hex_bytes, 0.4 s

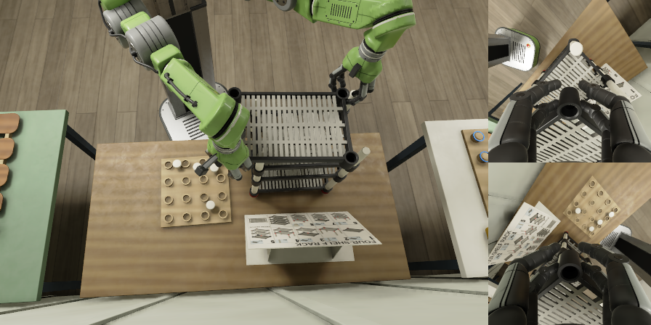R -22 758 264, 1 100 1, -73 0 68, 25, tips 18 -21 147, 18 21 147, -18 23 147, -18 -23 147. L 302 760 483, -7 99 -8, 71 -1 -70, 25, tips 18 21 147, 18 -21 146, -18 -23 147, -18 23 147. Base. Camera 1266, 2 94 33, 100 -2 0

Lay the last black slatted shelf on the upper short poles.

7FC7FC801800800800CC1800800800800800800800800800800800800804804802800800800CC98008008008008008008008008008008008007D7810886
